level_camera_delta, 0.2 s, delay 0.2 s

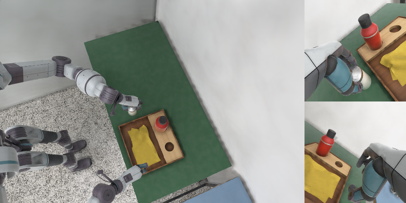R -31 1176 23, 31 94 15, 83 -34 44, 38, tips 23 18 143, 23 98 145, 9 55 92. L -88 1238 405, -2 100 -2, -98 -3 -22, 49, tips 21 -23 153, 30 -91 155, 5 -92 154. Base. Camera 1387, 3 94 34, 100 -4 0

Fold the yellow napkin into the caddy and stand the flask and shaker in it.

R500500500500500500501t499500500m500500500 L513497404499512501485t502470493i499521495m500512497 B500500500
